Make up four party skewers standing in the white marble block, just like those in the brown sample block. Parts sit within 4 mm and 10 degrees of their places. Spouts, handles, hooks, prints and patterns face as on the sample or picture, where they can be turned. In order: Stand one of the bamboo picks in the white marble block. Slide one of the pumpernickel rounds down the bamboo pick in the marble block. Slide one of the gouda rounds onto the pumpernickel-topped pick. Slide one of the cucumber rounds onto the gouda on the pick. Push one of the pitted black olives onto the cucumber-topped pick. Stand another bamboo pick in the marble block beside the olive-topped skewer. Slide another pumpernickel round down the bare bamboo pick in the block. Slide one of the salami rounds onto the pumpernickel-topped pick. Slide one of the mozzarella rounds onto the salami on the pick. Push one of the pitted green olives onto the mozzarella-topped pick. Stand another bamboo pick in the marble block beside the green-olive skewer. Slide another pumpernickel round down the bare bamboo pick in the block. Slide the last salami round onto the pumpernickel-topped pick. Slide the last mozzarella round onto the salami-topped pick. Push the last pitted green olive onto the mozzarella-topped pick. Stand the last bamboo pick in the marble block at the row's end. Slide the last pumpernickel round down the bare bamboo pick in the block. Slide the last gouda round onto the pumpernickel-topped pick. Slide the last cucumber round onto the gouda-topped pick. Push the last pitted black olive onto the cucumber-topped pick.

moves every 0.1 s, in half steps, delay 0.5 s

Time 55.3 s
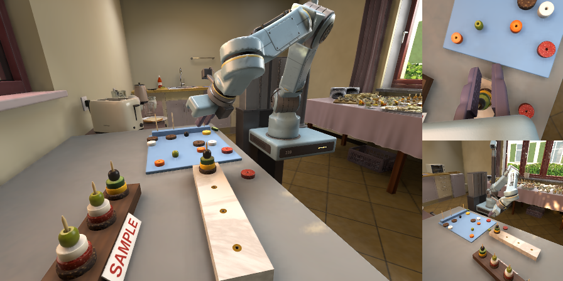C519 R493532385455574551575501566015e573469412

R459516593500506500500
R459518595500506500500
R459516593500508500500
R459516593500508500500
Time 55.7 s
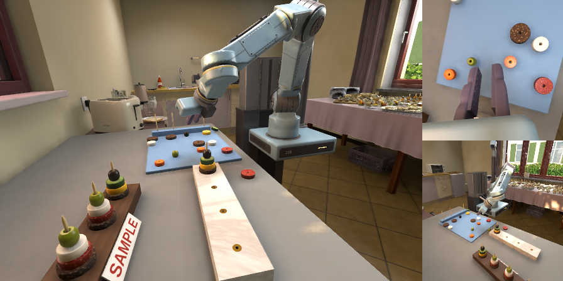C519 R483536406459574553579500561015e568464417

R457516595500508500500
R459516593500508500500e455506517
R459516589e457508517
R463516583500502500500
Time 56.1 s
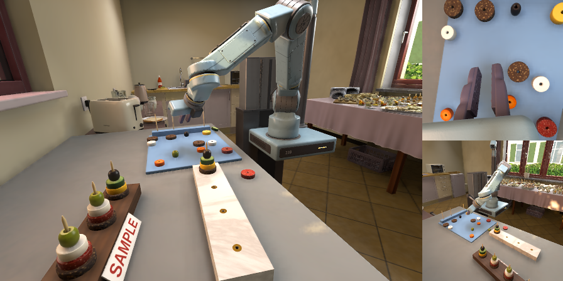C519 R474540427461573556583501556015e561462422

R472510563
R483506537
R493504516
R498502506
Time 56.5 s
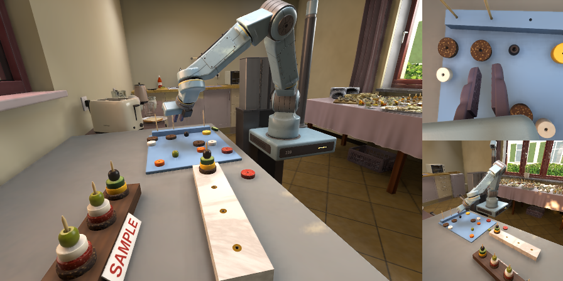C519 R465543448465573558586501551015e551462426

hold
hold
R494514510
R489528522500502500500
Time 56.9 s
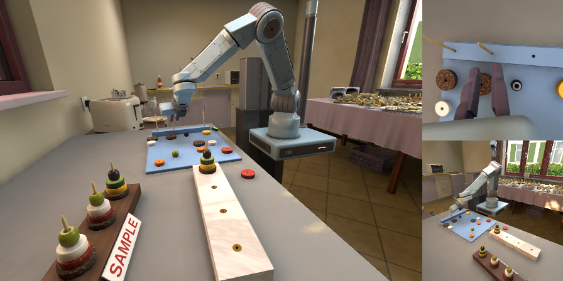C519 R458546462466573559587501550015e544463430

R487532526
R489528520
R490520512
R492508504
